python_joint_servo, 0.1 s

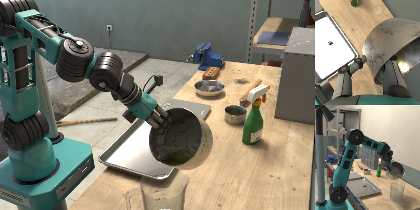R joints 9 9 112 -34 29 44, 487 76 247, 44 42 -80, 83 -53 18, 0, tips 0 -8 120, 19 9 123, 0 5 121, -19 7 121. Camera 811 -592 704, -40 79 -47, 90 43 -4
arm.servo_j([0.165, 0.165, 1.958, -0.586, 0.511, 0.767])
arm.gripper.move(0.000)
arm.move_thumb(0.000, -0.008, 0.120)
arm.move_index(0.019, 0.009, 0.123)
arm.move_middle(0.000, 0.005, 0.121)
arm.move_ring(-0.019, 0.007, 0.121)

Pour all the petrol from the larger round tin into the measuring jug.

arm.servo_j([0.206, 0.173, 1.973, -0.650, 0.461, 0.797])
arm.move_thumb(0.000, 0.009, 0.110)
arm.move_index(0.019, -0.001, 0.118)
arm.move_middle(0.000, -0.006, 0.114)
arm.move_ring(-0.019, -0.004, 0.116)
